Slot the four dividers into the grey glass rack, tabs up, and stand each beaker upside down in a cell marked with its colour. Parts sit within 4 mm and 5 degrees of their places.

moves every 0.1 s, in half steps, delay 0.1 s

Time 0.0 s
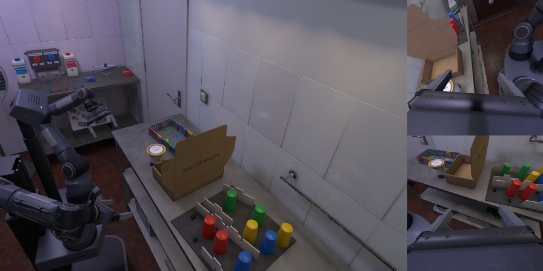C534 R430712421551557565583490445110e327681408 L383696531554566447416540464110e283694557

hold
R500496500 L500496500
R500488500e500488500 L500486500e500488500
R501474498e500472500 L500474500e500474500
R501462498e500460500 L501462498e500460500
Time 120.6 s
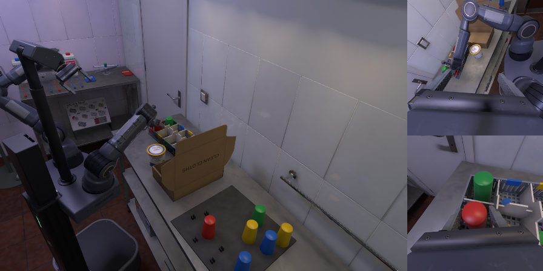C534 R435749641539567563585500447065e435670541 L343655580574566485449540424110e244653546

R499478498
R501452496
R504424493
R510402484500502500500e503458459
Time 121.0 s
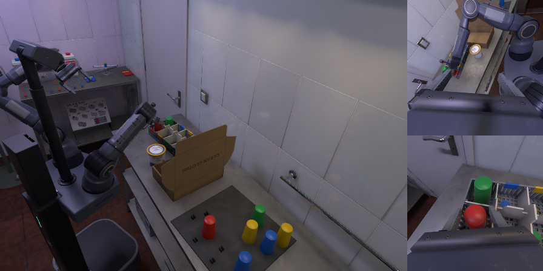C534 R435742641539567563585500447065e435668539 L343655580574565485449540424110e244653546

R518396472500506500500
R529396460500512500500
R537398448500514500500
R546404438500518500500
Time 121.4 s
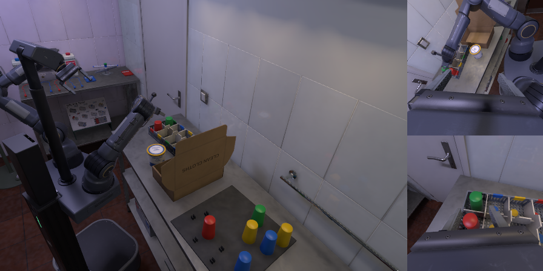C534 R439721635543567561582500443065e435658530 L343655580574565485449540424110e244653546

R550414431500518500500
R553420425500520500500
R557428420500520500500
R560432417500522500500
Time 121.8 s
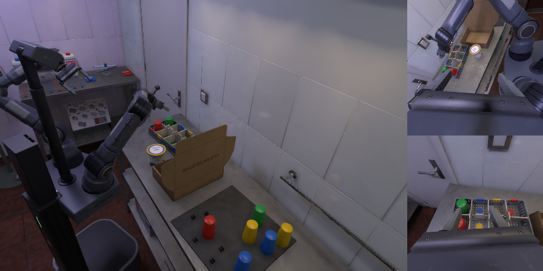C534 R448706623549567556575500434065e434648515 L343655579574565485449540424110e245653546

R561438413500522500500
R564440410500524500500
R561444411500524500500
R562446409500524500500
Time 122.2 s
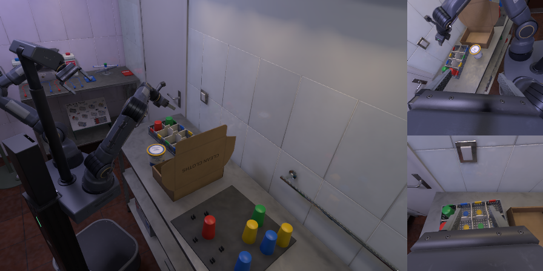C534 R463691603559566546562500421065e432641500 L343655579574565485449540424110e245653546

R564446410500522500500
R564446410501522498500
R564446408501522498500
R562446409498522499500
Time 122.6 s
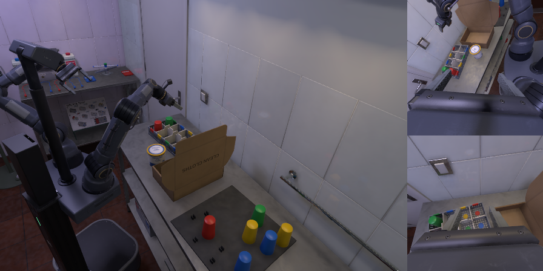C534 R476680585566566537549501413065e427637487 L343655579574566485449540424110e245653546

R562446409498522499500
R562444409500520500500
R562446409500518500500
R559448412500516500500
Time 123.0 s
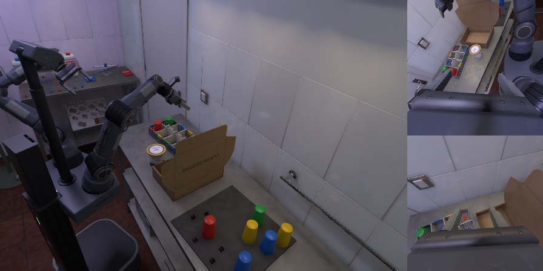C534 R489669566570566527535500406065e422634478 L343655579574566485449540424110e245653546

R555452420501516498500
R545460433501512498500
R531472453500508500500
R517484474
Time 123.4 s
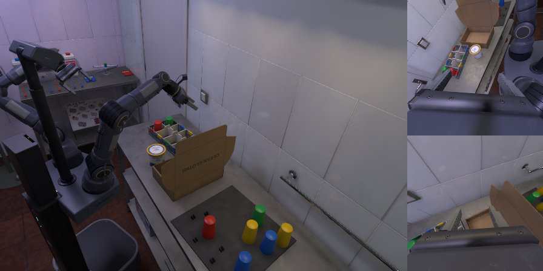C534 R499660551572566520526500404065e418633473 L343655579574566485449540424110e245653546

hold
R501498498
hold
hold
hold
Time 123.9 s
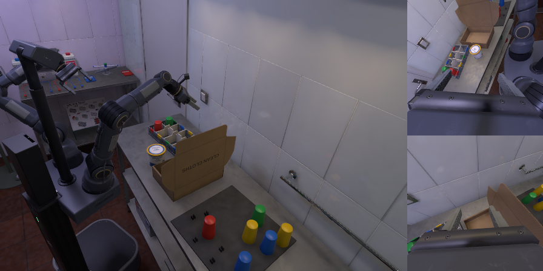C534 R501659549573566519525500403065e418633473 L343655579574566485449540424110e245653546

hold
R498500499
R498500501
hold
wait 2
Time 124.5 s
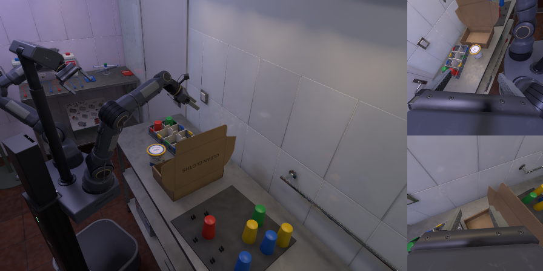C534 R501659550573566519525500403065e418633473 L343655579574566485449540424110e245653546

B499496500
B495486500
B490471499
B485457499
B482449499
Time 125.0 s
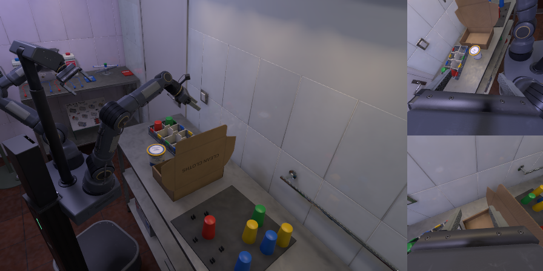C534 R502659548573566519525500403065e421633468 L344655578574565484449540424110e248653541

R502502492500500500500 B481447499
B482449499
B485457499
B489469499
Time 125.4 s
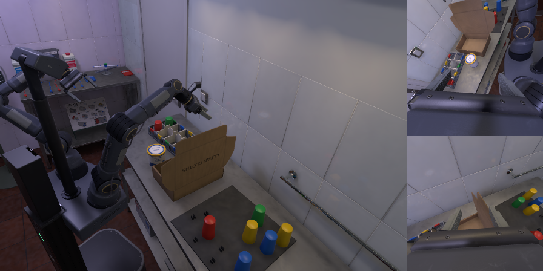C534 R517659525573566519525500403065e433633449 L359655555574566485449540424110e261653523

B494485500
hold
hold
hold
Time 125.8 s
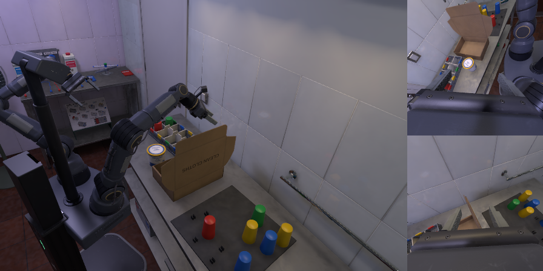C534 R522659517573566519525500403065e438633441 L364655547574566485449540424110e265653515

hold
hold
hold
hold
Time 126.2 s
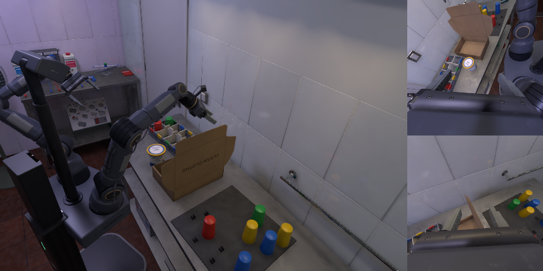C534 R522659518573566519525500403065e438633441 L364655548574566484449540424110e265653515

R502498486500502500500
R508500469500506500500
R518500441500512500500
R525502416500518500500
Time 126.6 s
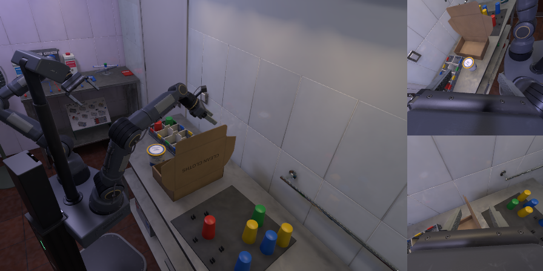C534 R522659515573566517523500403065e437633440 L364655548574566484449540424110e265653515

R531504394500522500500
R533508387500526500500
R533514385500530500500
R533518385501534498500
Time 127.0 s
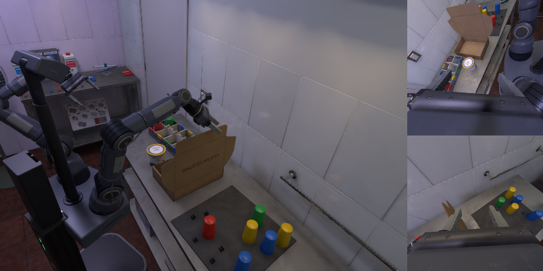C534 R529660495575566506508500400065e431632436 L364655548574566484449540424110e265653515

R533524385501536498500
R531532384500536500500
R530536388500538500500
R529540392498538499500
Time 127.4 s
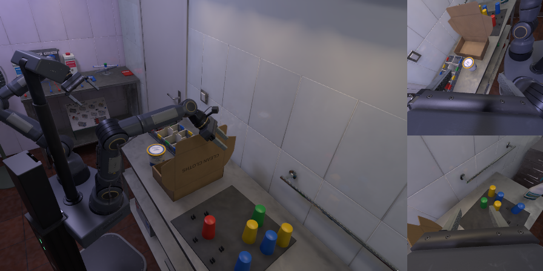C534 R536665472575566488484500401065e428631435 L364655548574566484449540424110e265653515

R529546394498538499500
R526550395500538500500
R526556395500540500500
R526560397498542499500
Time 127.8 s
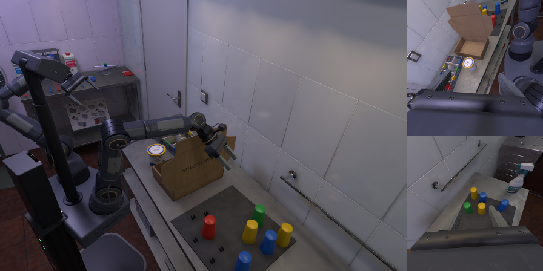C534 R542675450568565468457500410065e431632436 L364655548574566484449540424110e265653515

R524562403498540499500
R522562404499538498500
R522562404501538498500
R521566406500538500500
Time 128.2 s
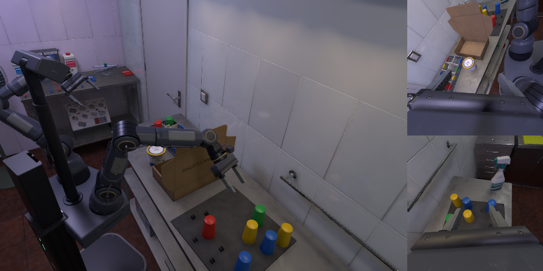C534 R547688429557565449433500425065e440635438 L364655548574566484449540424110e265653515

R520568412498536499500
R519574414498534499500
R519580416500532500500
R517584422500530500500e568554494
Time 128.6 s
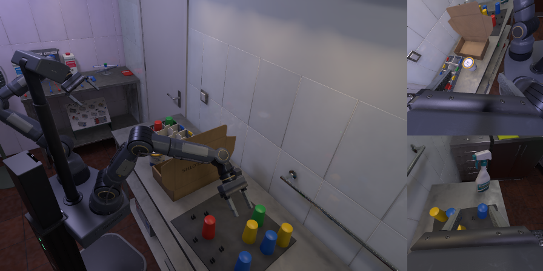C534 R551700412543565437418500443065e453641440 L364655548574566484449540424110e265653515

R514588431498528499500e565558491
R510594441498526499500
R507594458501520498500
R503588474501512498500
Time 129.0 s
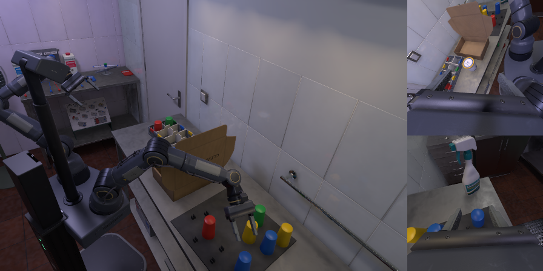C534 R555719397529564429408499462065e467653439 L364655548574566484449540424110e265653515

R499566487500506500500
R499540496
R498516501
R498504501
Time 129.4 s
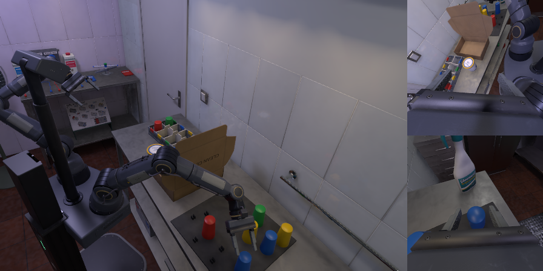C534 R556735391523564427405500470065e474661438 L364655548574566484449540424110e265653515

hold
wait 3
R498496501
hold
hold
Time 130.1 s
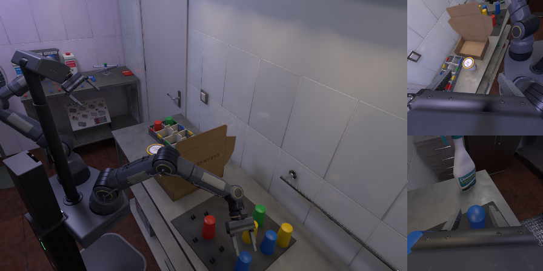C534 R556737392523564427405500470065e474662438 L364655548574566484449540424110e265653515

hold
R497508495
R498522491
R499538487
R504546486
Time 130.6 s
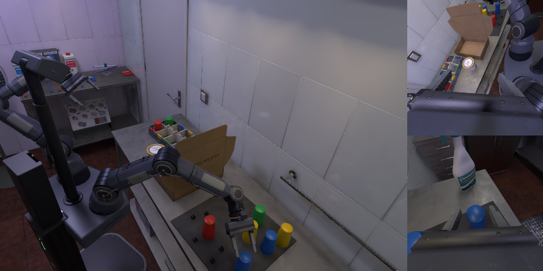C534 R556739391523564427405500470065e475662438 L364655548574566484449540424110e265653515

R502540486
R501528490
R500512494
hold
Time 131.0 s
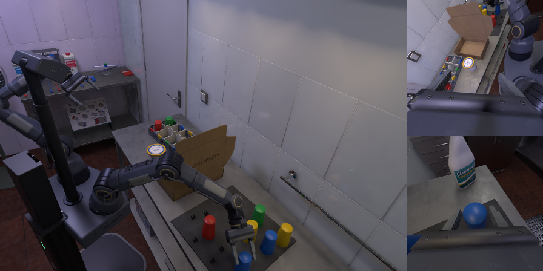C534 R557747388523564427405500470065e478667438 L364655548574566484449540424110e265653515

R498498499
hold
R498498501501500498497
hold
hold
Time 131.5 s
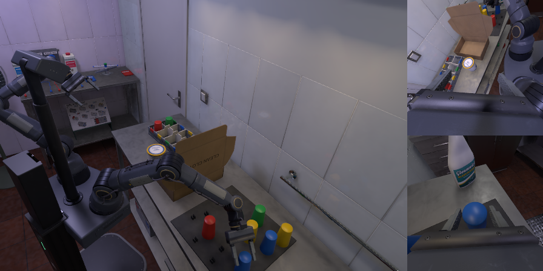C534 R557748388523564427405500470065e478668438 L364655548574566484449540424110e265653515

hold
R498498499500500500497
hold
R498498499500500500497
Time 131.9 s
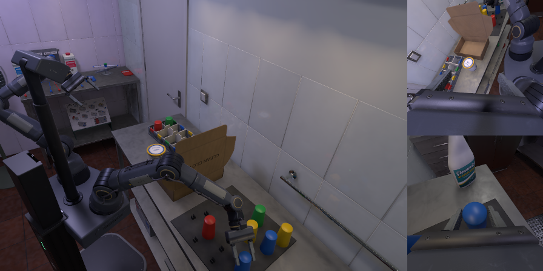C534 R557748388523564427405500470059e478667438 L364655548574566484449540424110e265653515

hold
R498498499500500500497
hold
R498498499500500500497
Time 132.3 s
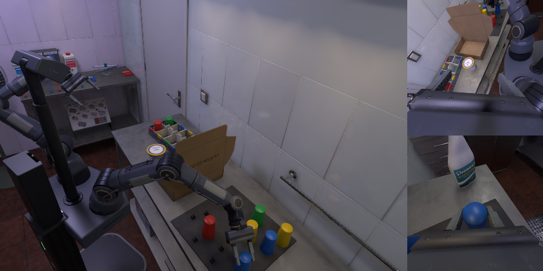C534 R557748388523564427405500470053e478668437 L364655548574566484449540424110e265653515

hold
R498496499
R498484499
R498468501
R497442510
R494420521
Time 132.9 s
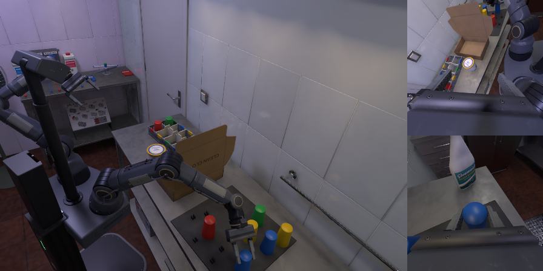C534 R557745388523564427405500470053e477666437 L364655548574566484449540424110e265653515

R491406539
R487404557
R486406567500496500500
R486408569498490499500
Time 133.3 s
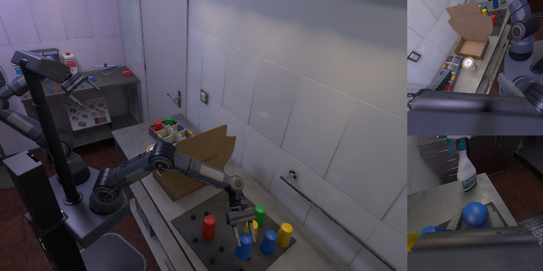C534 R556727396523564427405500470053e471657440 L364655548574566484449540424110e265653515

R488408569498486499500
R487410571500482500500
R486412573500480500500
R486414575500478500500
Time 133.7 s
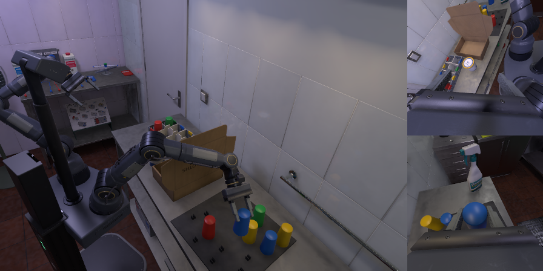C534 R553708411531564430408500460053e461647442 L364655548574566484449540424110e265653515

R487412577500476500500
R485414577500476500500
R482416580500476500500
R482420582500474500500
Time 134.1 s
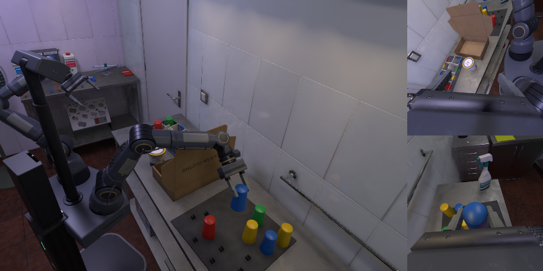C534 R550689429543564436417500444053e452640443 L364655548574566484449540424110e265653515

R483420587500472500500
R481422584500472500500
R480424588500472500500
R477426591500472500500
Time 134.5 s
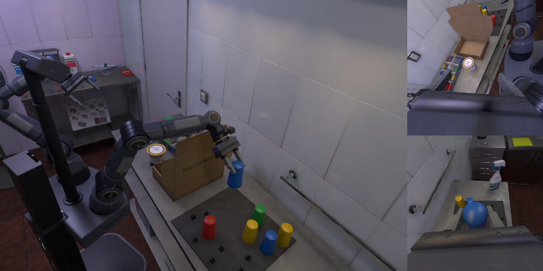C534 R546672446555564446430500428053e445636443 L364655548574566484449540424110e265653515

R477432591500470500500
R475434593500470500500
R474438597500470500500
R471444600500470500500
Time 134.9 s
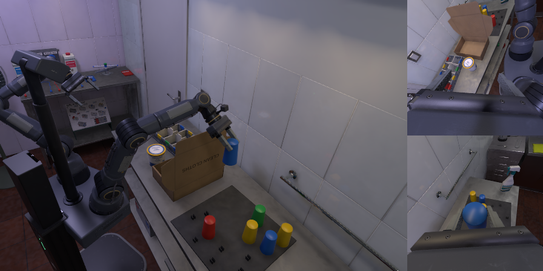C534 R542660464564564457445500417053e442635443 L364655548574566484449540424110e265653515

R470448602500468500500
R468452603502468499500
R465460605502470499500
R463466608500468500500
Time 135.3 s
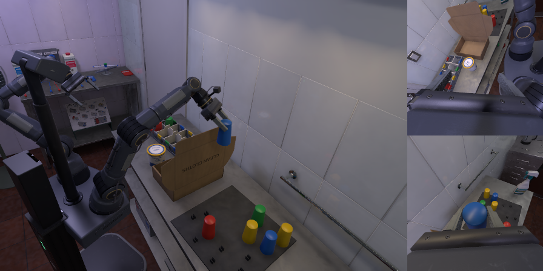C534 R536649485572564473465500406053e443635446 L364655548574566484449540424110e265653515

R460472611500468500500
R459478607500468500500
R456486608500468500500
R456494610500468500500
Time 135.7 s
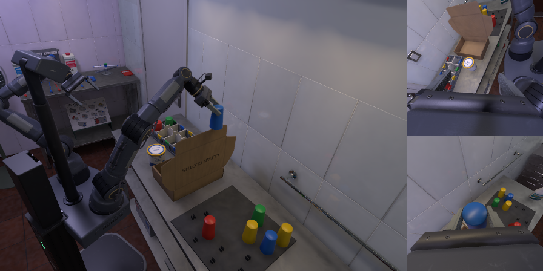C534 R527643511576564492489500401053e445635453 L364655548574566484449540424110e265653515

R454502610500470500500
R452510607500470500500
R450516609501470498500
R451522605502470499500
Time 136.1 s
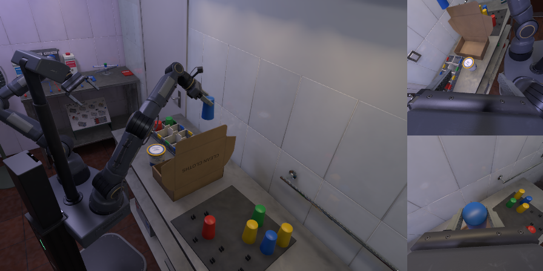C534 R517644534576564508511500401053e447637461 L364655549574566484449540424110e265653515

R449530604502470501500
R450534600500470500500
R451538599500470500500
R449546598500470500500
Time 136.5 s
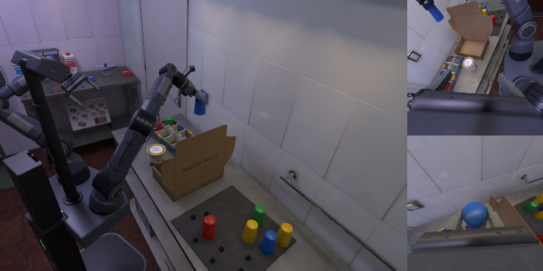C534 R507650556573564525532500405053e448638468 L364655549574566484449540424110e265653515

R448550592502472501500
R449552590502474501500
R451556588500474500500
R449558588500474500500
